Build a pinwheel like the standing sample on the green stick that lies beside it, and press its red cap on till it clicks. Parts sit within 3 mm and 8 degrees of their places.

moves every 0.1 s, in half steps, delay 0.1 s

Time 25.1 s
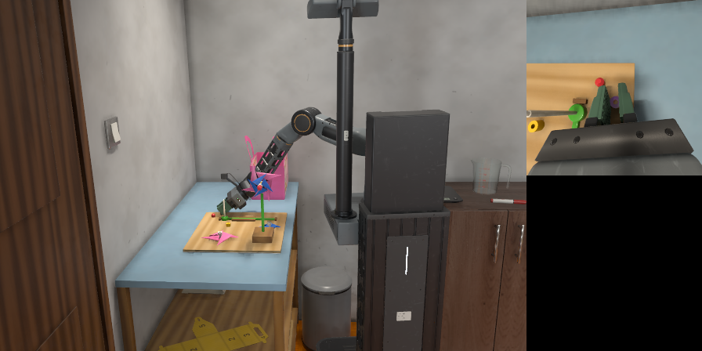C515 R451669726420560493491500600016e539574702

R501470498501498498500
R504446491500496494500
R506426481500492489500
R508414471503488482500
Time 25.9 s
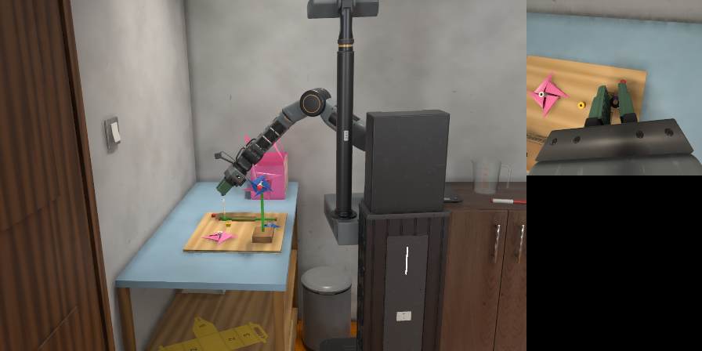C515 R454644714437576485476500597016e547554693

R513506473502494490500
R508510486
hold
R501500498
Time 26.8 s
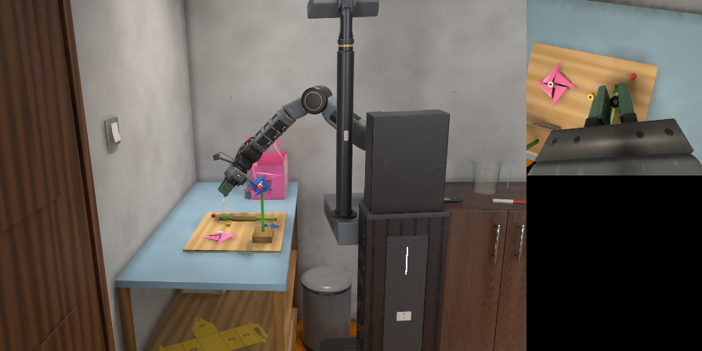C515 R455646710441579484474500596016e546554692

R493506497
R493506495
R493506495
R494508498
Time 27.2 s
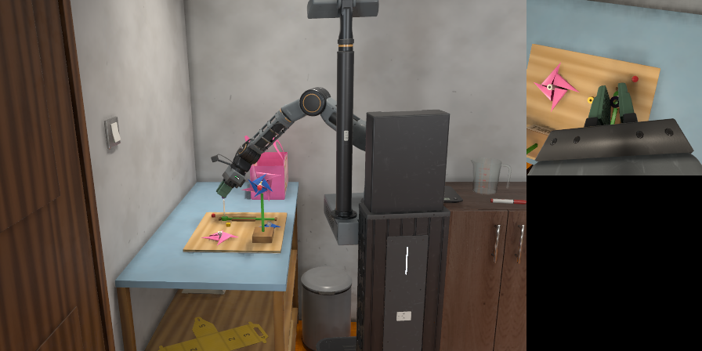C515 R454648709441579484474500596016e545555691

R496510498
R496510498
R496510498501500503500
R496510498
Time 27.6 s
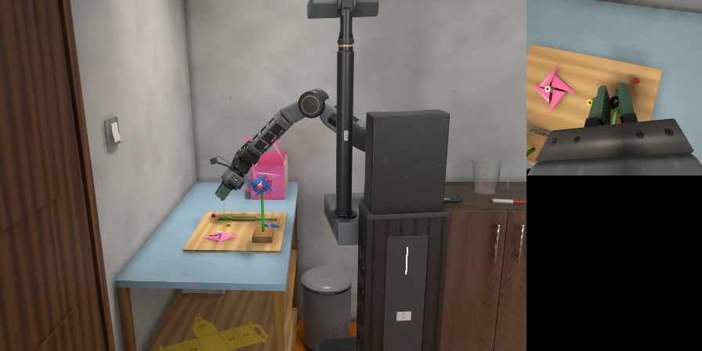C515 R453650709440578484474500596016e544557691

R501508498496500509500
R504506500492498518500
R507502503493498523500
R509500504494500524500
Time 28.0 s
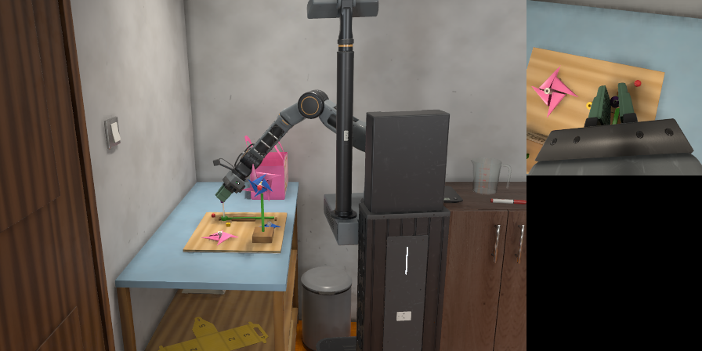C515 R453651709432570480473501596016e544557693

R508500501494500526500
R506498502496500520500
R503498503498500510500
hold
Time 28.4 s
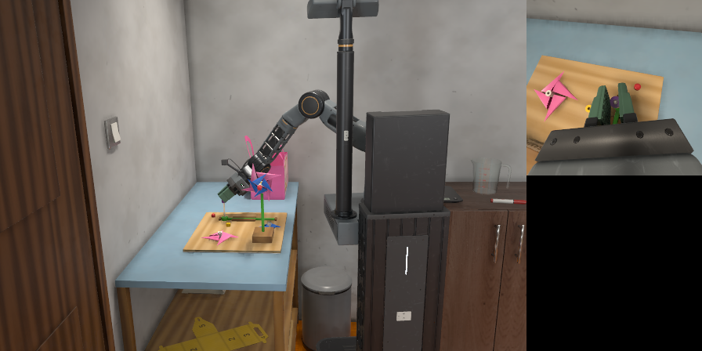C515 R455650710422559479474500596016e545557695

hold
R500514500
R500530500
R500544500
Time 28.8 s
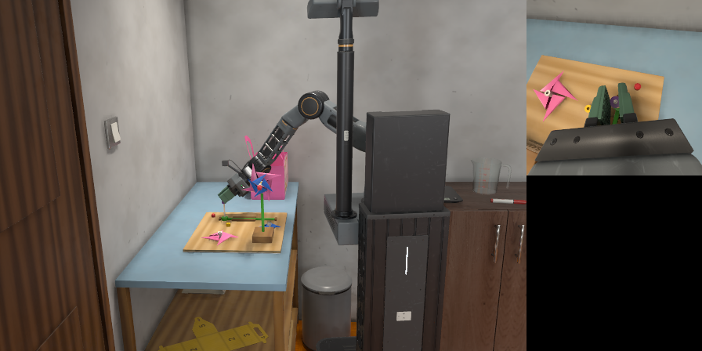C515 R455654710422559479473500596016e543559696

R500550500
R500548500
R500542500
R500530500
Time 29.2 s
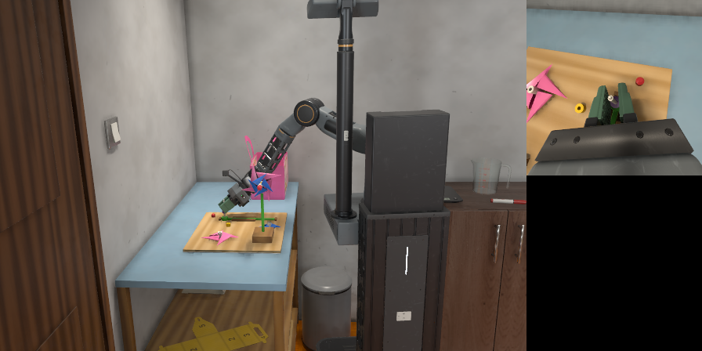C515 R454664710422559479473500596016e540566697

R500520500500500500516
R500510500
hold
hold
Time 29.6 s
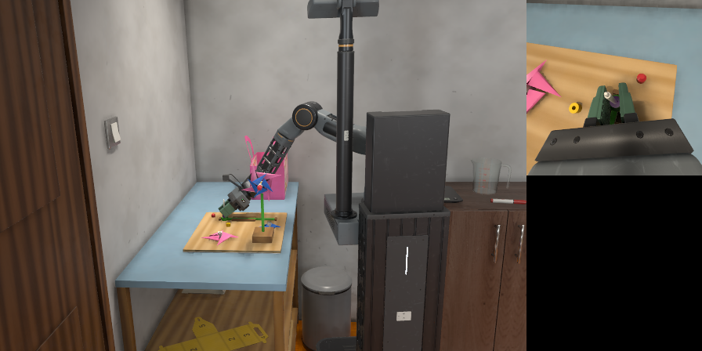C515 R454666710422559479473500596026e539568698

hold
hold
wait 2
R512488503
R523474507
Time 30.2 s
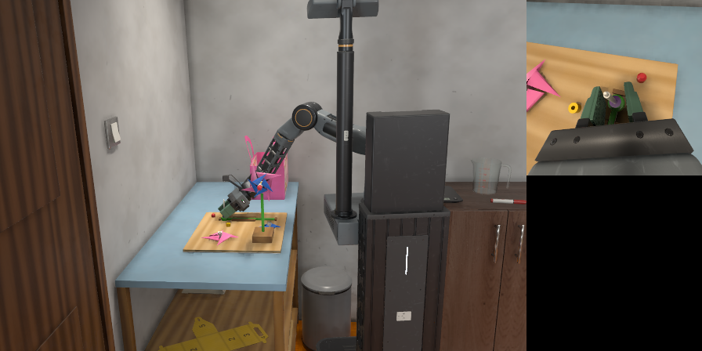C515 R455666710422559479473500596032e539567698

R531448513500494500500
R532428518500488500503
R512412523500480500500
R486412522500472500504
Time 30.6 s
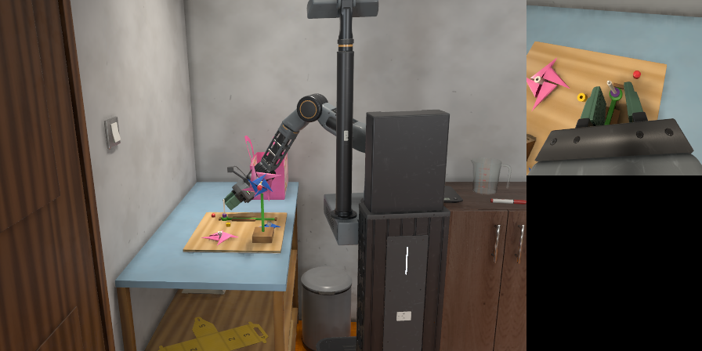C515 R461654713424559474468500595032e547557699

R460432518500466500500
R444460515500464500500
R434502511500464500500
R436540508500468500500
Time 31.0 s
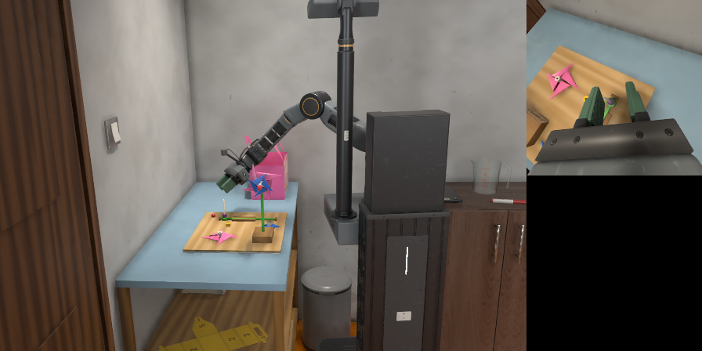C515 R451642717433559456445500583036e543566703

R453572504500478500500
R473584502499488502503
R487568499
R496544500
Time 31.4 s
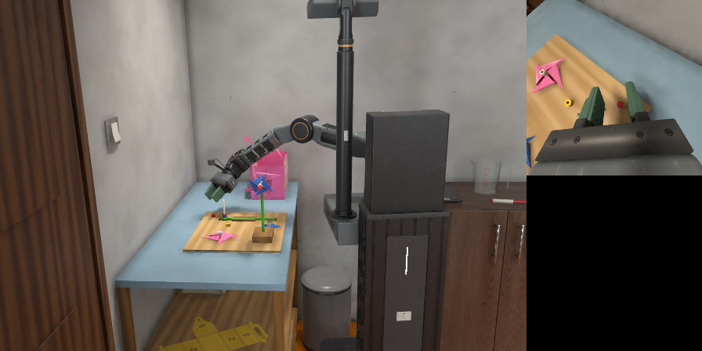C515 R443657717440559446433500574036e536588706

R498520499
R500508500500500500500
hold
hold
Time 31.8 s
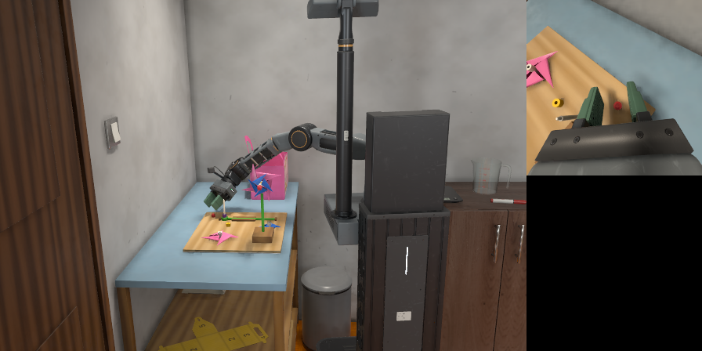C515 R442661717440559446433500574039e536590706

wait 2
R502508501500500500488
R504518502
R503526503
R501528503
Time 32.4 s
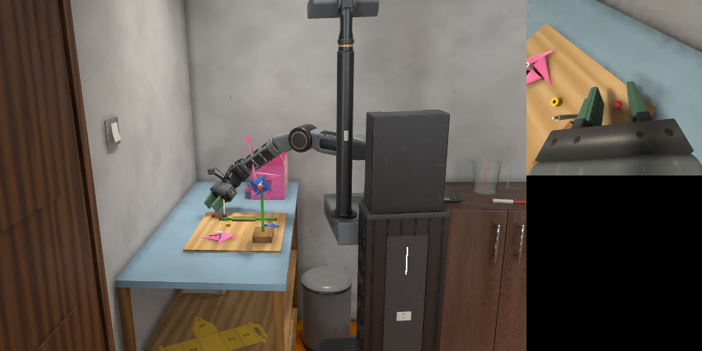C515 R443664718440559446433500574039e536592707

R502526501
R500518500
R500510500
hold
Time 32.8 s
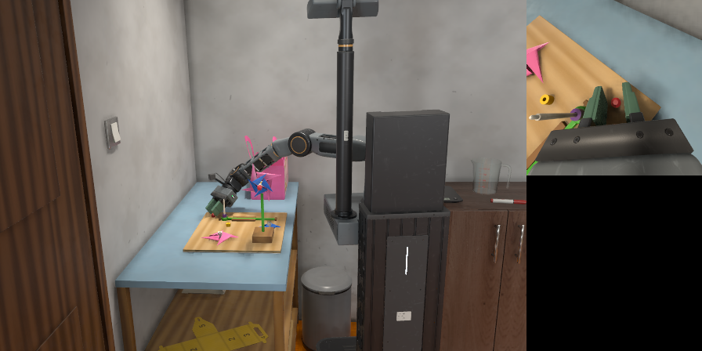C515 R443669718440559446433500574027e535596707

hold
R502500501500500500473
hold
hold
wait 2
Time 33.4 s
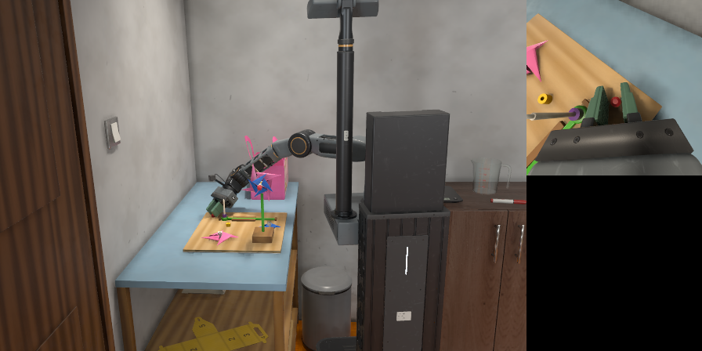C515 R443669718440559446433500574015e536596707

hold
hold
hold
R506490500500504500500
R516482503500510500500
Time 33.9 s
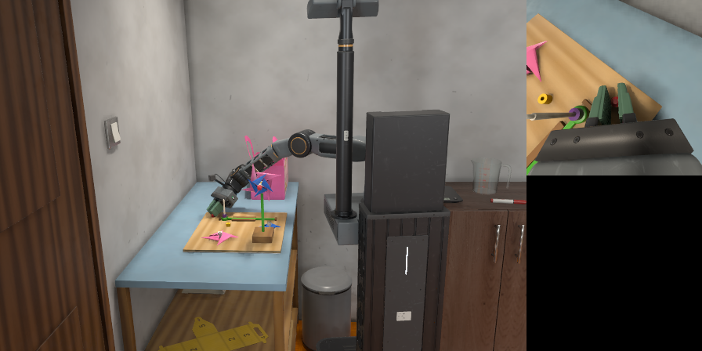C515 R443668718440559446434500575014e536594707

R532480507500518500500
R548484509500526500500
R558488511500530500500
R563494511500532500500
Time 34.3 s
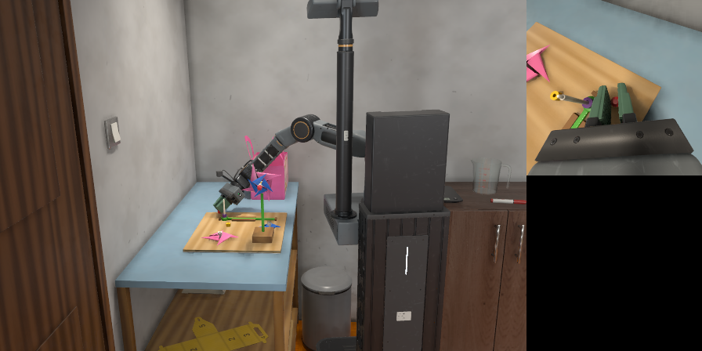C515 R453664720430559458449500586014e540577707

R562500513501534498500
R563502511499534497500
R563506511499532497500
R562510513500532500500
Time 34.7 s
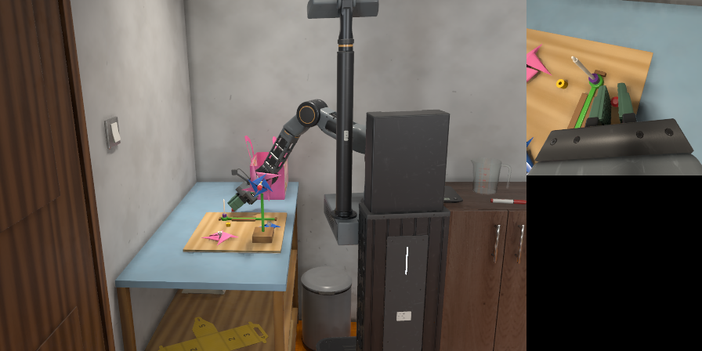C515 R466664722423559477472500596014e545565706

R554514512500528500500
R544518508500522500500
R528518505500514500500
R514514504500508500515
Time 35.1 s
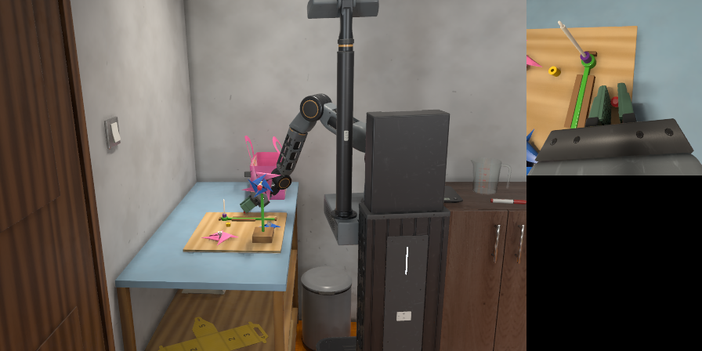C515 R476668724420559491489500599014e547562706

R504508500
hold
hold
hold
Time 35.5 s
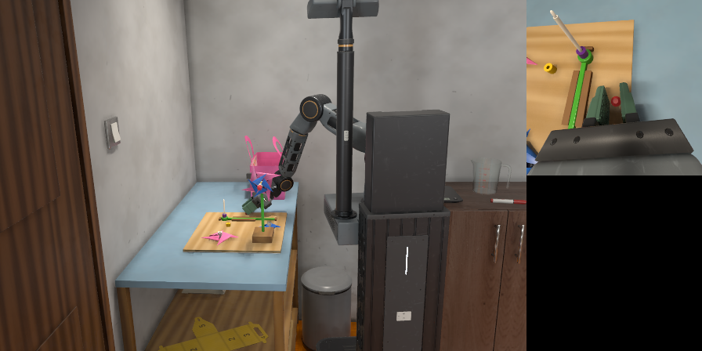C515 R477669724420559492490500600029e547563706

hold
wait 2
R498486499
R496470494
R490450478500498500500
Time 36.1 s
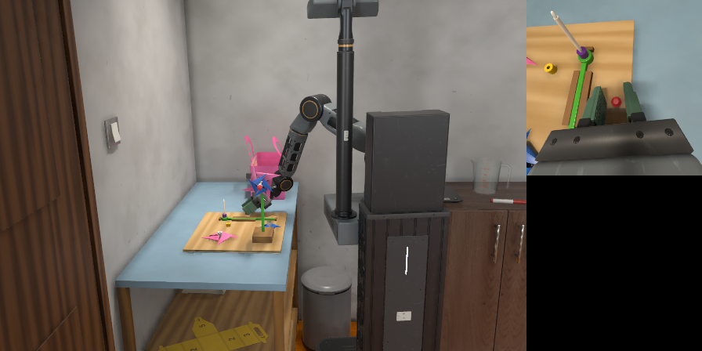C515 R476667724420559492490500600029e548560705

R480436459500494500504
R469440439501490498500
R461458423499488497506
R456478414499488497500
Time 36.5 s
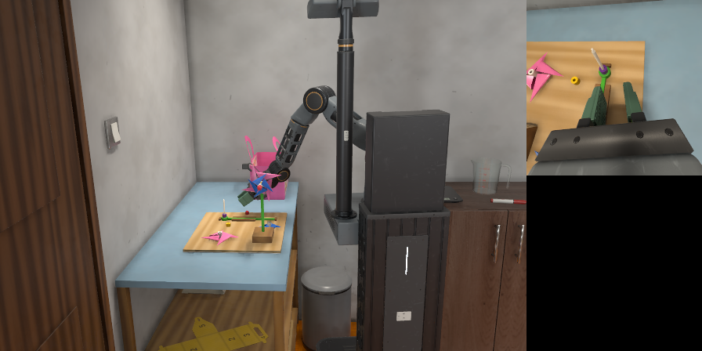C515 R471655714421560488485500599031e549552696

R455494412501488498500
R459516418501488498500
R465534429501488498500
R477538456
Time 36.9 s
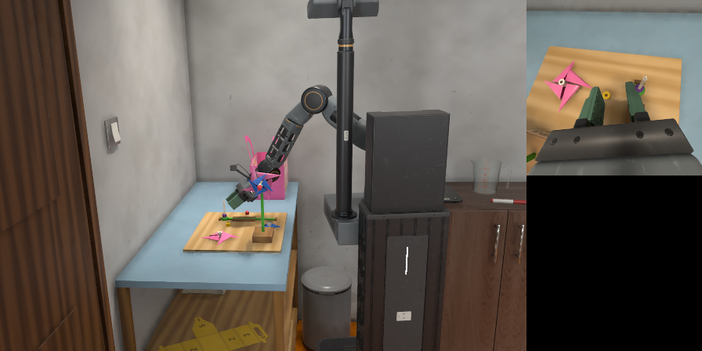C515 R461656696423561481476500597035e543555688

R491530481500498500503
R498516495
R500506500
hold
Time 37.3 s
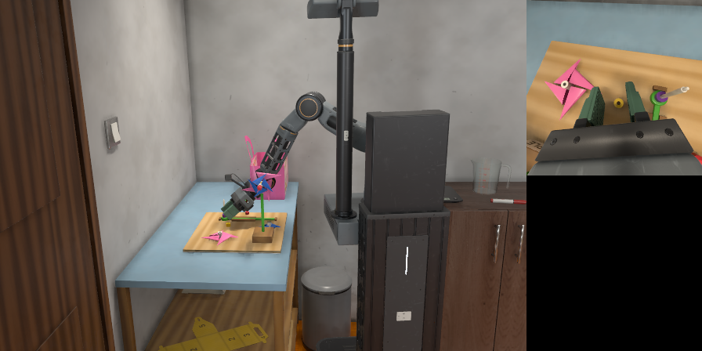C515 R459661691424562480474500597036e541558687

hold
hold
hold
R499508502500500500491
R499518502
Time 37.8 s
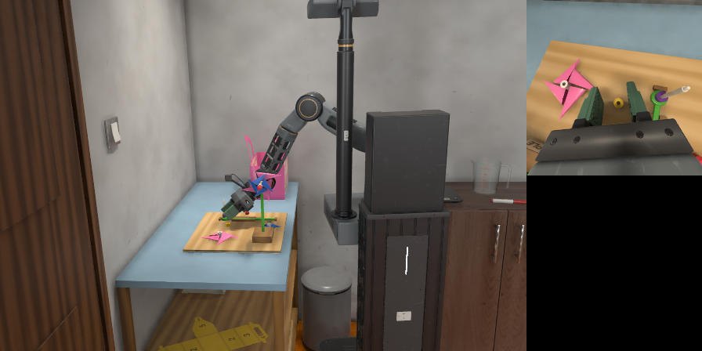C515 R459662692424562480474500597038e540559687

R497526501
R497530501
R500526500
R502518501
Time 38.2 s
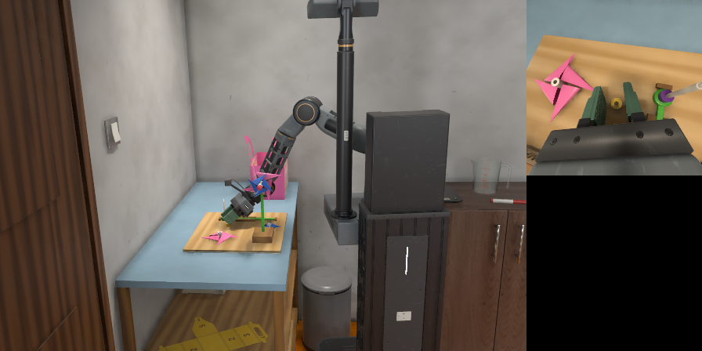C515 R459668692424562480474500597029e538563688

R500508500
R500504500
hold
R502500501498498499470
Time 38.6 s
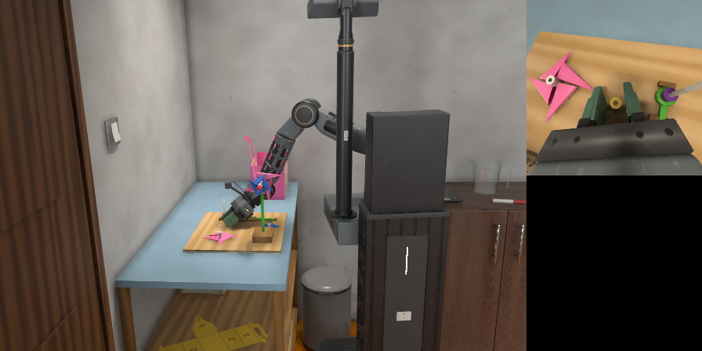C515 R459669692424561480474500597029e537564688

hold
hold
hold
hold
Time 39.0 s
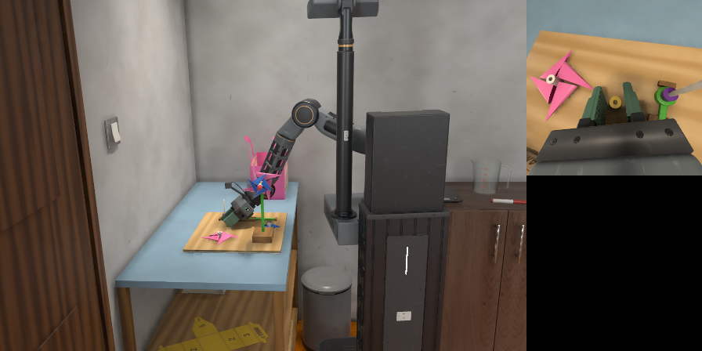C515 R459669692424562479473500596020e537564688

hold
hold
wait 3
R503488497
R511478494500496500500
